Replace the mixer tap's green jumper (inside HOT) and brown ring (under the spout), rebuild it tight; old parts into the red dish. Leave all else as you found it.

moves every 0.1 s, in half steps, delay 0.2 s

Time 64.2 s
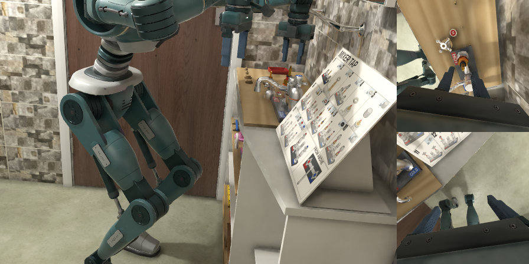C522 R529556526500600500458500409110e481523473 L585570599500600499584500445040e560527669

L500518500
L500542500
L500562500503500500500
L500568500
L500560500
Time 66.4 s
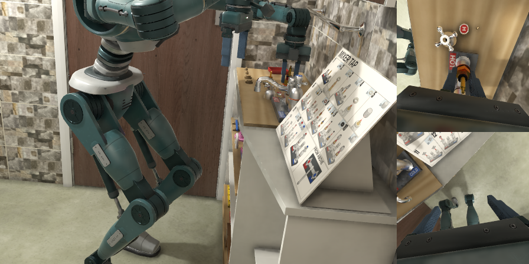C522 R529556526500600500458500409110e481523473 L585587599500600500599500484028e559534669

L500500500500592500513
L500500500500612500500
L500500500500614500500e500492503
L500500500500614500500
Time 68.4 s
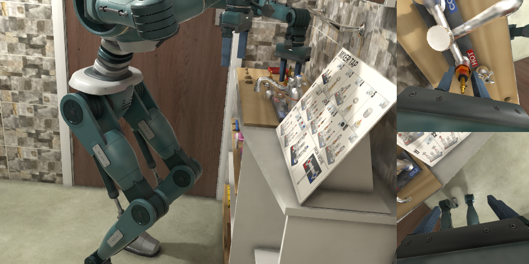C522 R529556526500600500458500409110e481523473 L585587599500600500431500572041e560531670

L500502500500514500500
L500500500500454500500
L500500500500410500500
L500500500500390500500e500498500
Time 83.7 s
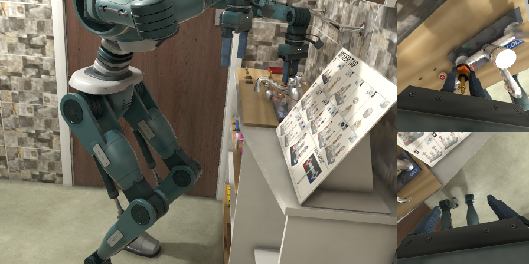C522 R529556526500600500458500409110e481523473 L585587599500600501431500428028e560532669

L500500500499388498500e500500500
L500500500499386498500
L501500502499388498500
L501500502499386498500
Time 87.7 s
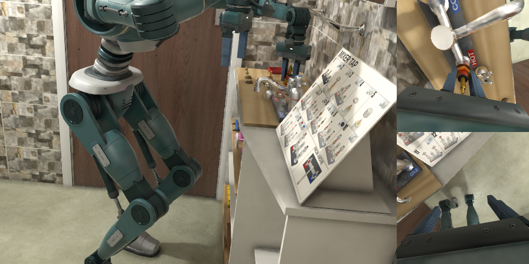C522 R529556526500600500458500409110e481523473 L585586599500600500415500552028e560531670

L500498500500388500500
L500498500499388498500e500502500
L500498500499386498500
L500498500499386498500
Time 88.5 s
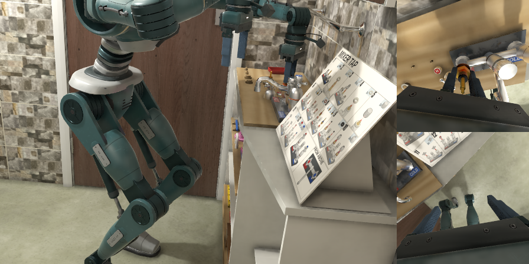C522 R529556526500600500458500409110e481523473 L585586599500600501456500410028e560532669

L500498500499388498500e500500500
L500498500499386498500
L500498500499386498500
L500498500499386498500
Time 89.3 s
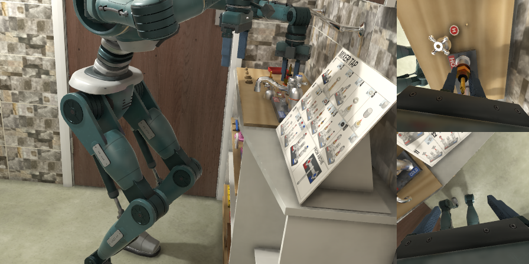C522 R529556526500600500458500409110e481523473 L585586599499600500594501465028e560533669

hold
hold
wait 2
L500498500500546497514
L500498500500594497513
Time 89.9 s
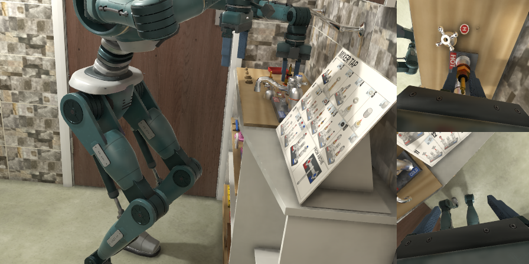C522 R529556526500600500458500409110e481523473 L585586599499600500599501484028e559533669

L500500500499614498500
L500502500500614500500e500492503
L500500500500612500500
L500500500502614499500
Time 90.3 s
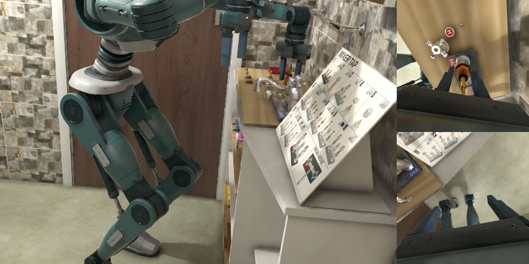C522 R529556526500600500458500409110e481523473 L585586599500600500576500435041e559533670

L500500500502614499500
L500500500501614502500
L500500500501614502500e502492499
L500500500500612500500
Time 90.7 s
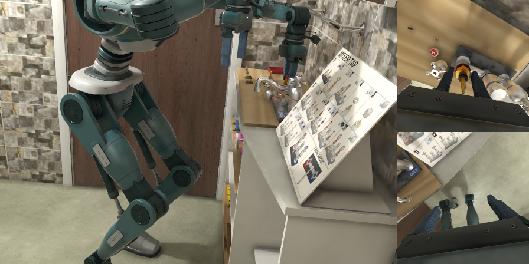C522 R529556526500600500458500409110e481523473 L585586599501600500504500400041e559532670

L500498500500612500500
L500500500502614499500
L500502500502614499500
L500502500500614500500e500494500
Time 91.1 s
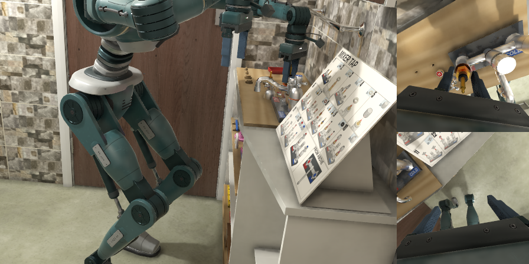C522 R529556526500600500458500409110e481523473 L585586599500600500428500431041e560531670

L500500500500614500500
L500500500500614500500
L500500500502614499500
L500500500502614499500e502492499
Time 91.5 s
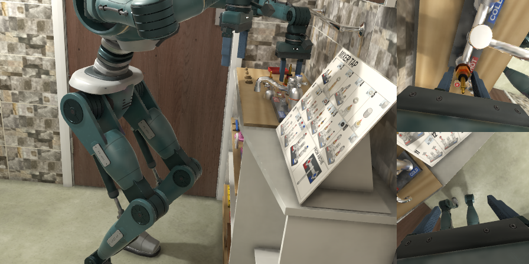C522 R529556526500600500458500409110e481522473 L586586599500600500400500507041e560530670

L500500500500612500500
L500498500500604500476
L500498500500564500500
L500500500500514500500
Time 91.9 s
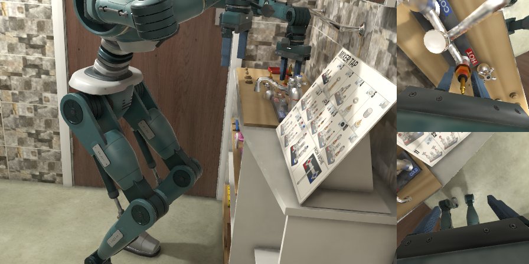C522 R529556526500600500458500409110e481523473 L585586599500600500439500579041e560530670

L500500500500456500500
L500500500500410500500
L500500500500390500500e500498500
L500500500500386500500
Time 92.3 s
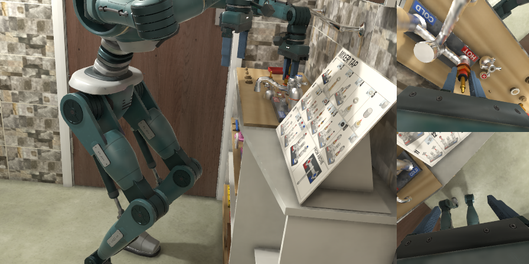C522 R529556526500600500458500409110e481523473 L586586599500600500451500587028e560530670

L500500500500386500500
L500500500500386500500
L500500500498388501500e500500500
L500500500497388500500
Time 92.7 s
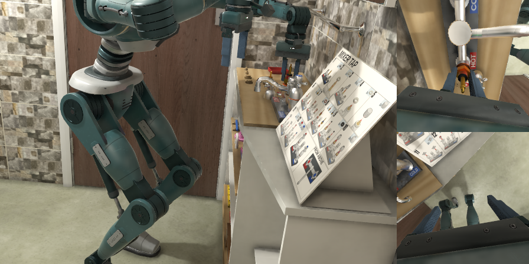C522 R529556526500600500458500409110e481523473 L585586599500600500403500523028e560531670

L500500500499388498500
L502500499499386498500
L502500499497386500500e500500500
L502500499499386498500
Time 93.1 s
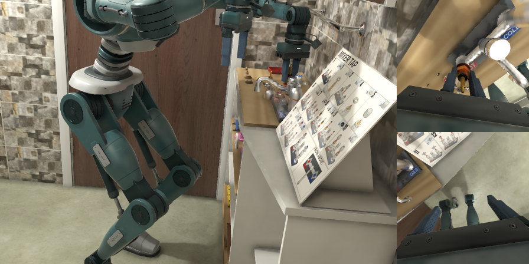C522 R529556526500600500458500409110e481523473 L585586599500600501417500444028e560531670

L502500499499386498500
L502502499499388498500
L503502500499388498500e500500500
L501502502499386498500
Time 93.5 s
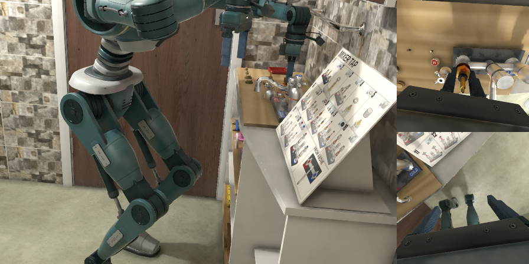C522 R529556526500600500458500409110e481523473 L585586599500600501486501401028e560532669

L501502502499386498500
L501502502499388498500
L501502502499386498500e498502504
L501502502499394498500
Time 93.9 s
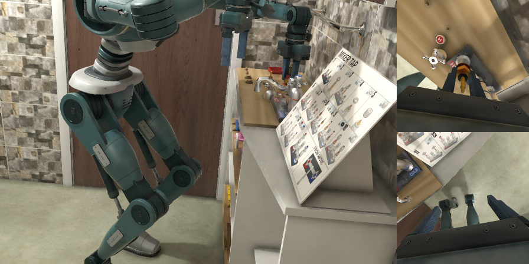C522 R529556526500600500458500409110e481523473 L585586598499600500564501423028e560532669

L500502500499432498500
hold
hold
hold
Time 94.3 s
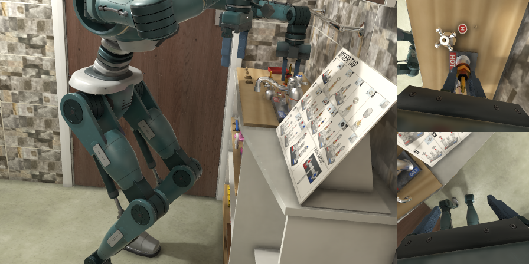C522 R529556526500600500458500409110e481523473 L585586598500600499598500482028e559533670

L500502500500538500514
L500502500502578499513
L500500500502594499500e502492499
L500498500501594502500
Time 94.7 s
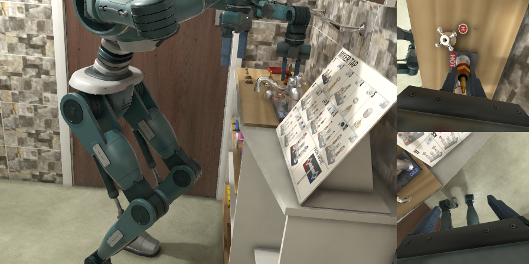C522 R529556526500600500458500409110e481523473 L585586599500600500597500474034e559533670

L500498500500594500500
L500500500500588500476
L500500500500554500500
L500500500500510500500
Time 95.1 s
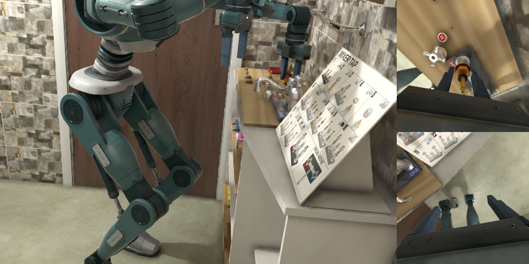C522 R529556526500600500458500409110e481523473 L585586599500600500558500418041e559532670

L500500500500462500500
L500498500500426500500e502496496
L500498500500410500500
L500498500500408500500
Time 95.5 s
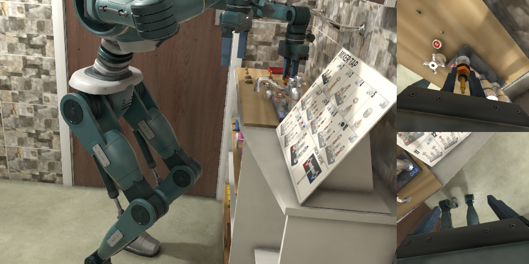C522 R529556526500600500458500409110e481523473 L585586599500600500547500412028e559533670

L500498500500408500500
L500496500500414500500e500500500
L500496500500444500500
L500496500
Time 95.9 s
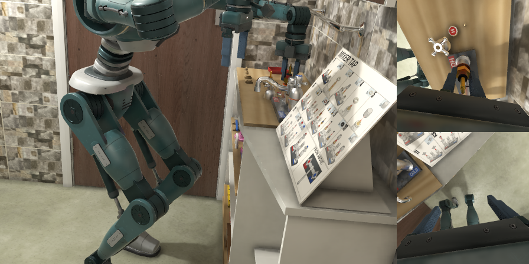C522 R529556526500600500458500409110e481523473 L585586599500600500592500460028e559533669

hold
hold
hold
L501478502499506498500
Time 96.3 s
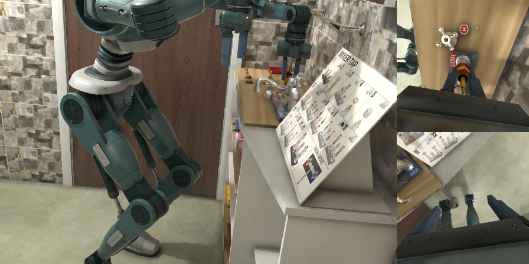C522 R529556526500600500458500409110e481523473 L585585599500600500599500484028e560533669

L500460506500514500500
L499464524500524500500
L499486545500532500500
L500516571500536500500
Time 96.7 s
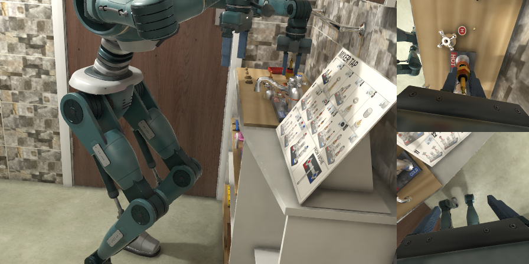C522 R529556526500600500458500409110e481523473 L585580600500600500597500477028e559531670

L499540585501536502500
L498556591501536502500
L498564588500536500500
L499568582500536500500
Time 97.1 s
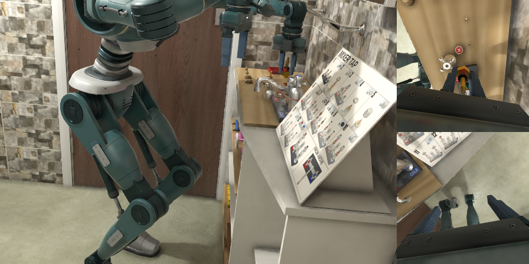C522 R529556526500600500458500409110e481523473 L586585615500600500588500453028e554531681

L500568574500534500500
L500562552500528500500e475500529
L500548531502522499500
L500526513502512499500
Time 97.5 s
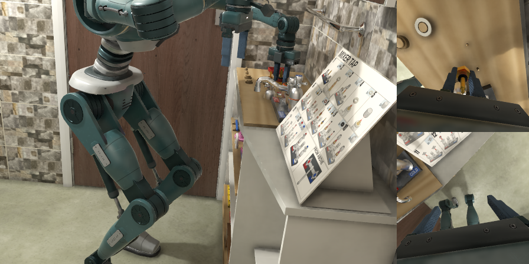C522 R529556526500600500458500409110e481523473 L585599632500600500573500432028e545534694

hold
hold
hold
L500500500
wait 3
L500500500500500500514
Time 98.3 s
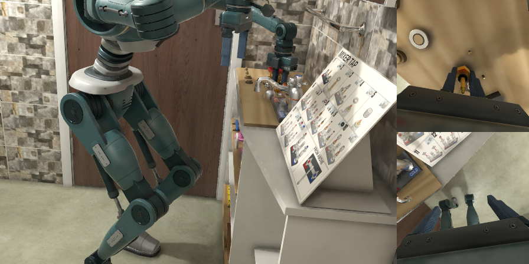C522 R529556526500600500458500409110e481523473 L585604634501600500568500426028e543534695

L500500500500500500513
hold
hold
hold
hold
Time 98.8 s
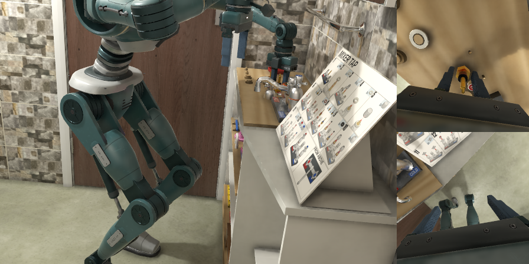C522 R529556526500600500458500409110e481523473 L585604634501600500568500426041e543534695

L500478500
L500454500
L500430497
L499422493500502500480
L501428476500514500500
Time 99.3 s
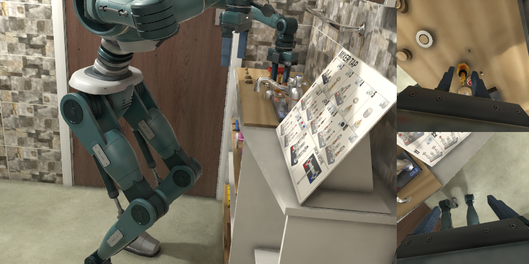C522 R529556526500600500458500409110e481523473 L585597634501600500568500426041e543533696

L499444459501528502500
L500458445501534502500
L502466438500534500500
L501474433498534501500
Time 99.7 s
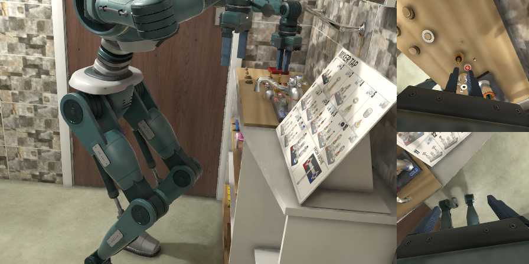C522 R529556526500600500458500409110e481523473 L585583628500600500557500418021e545530694

L500480432500534500500e535490449
L500488429500534500500
L502492428500534500500
L500502432500536500500
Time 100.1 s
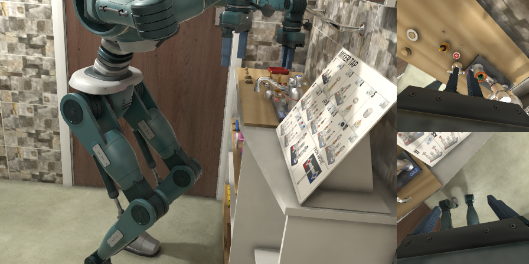C522 R529556526500600500458500409110e481523473 L585578614500600500534500406021e553529684

L501512439500534500500
L500526460500526500500
L502532480500518500500
L500522494
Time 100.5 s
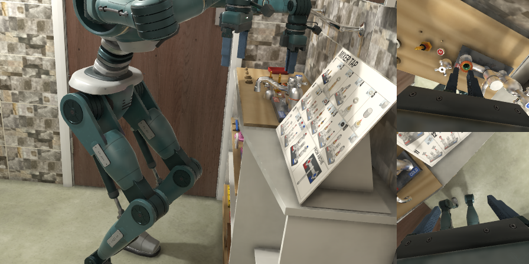C522 R529556526500600500458500409110e481523473 L585579600500600500510500401021e559529672

hold
L500500500499500498500
hold
L500502500
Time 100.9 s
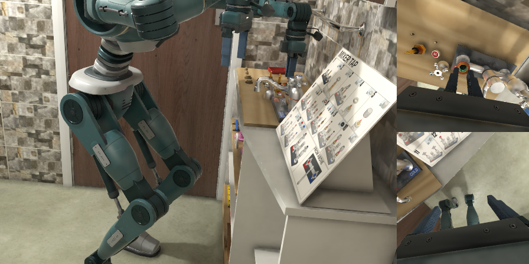C522 R529556526500600500458500409110e481523473 L585583599500600500504500400021e560531669

L500510500
L497518500
L499522498
L500520500
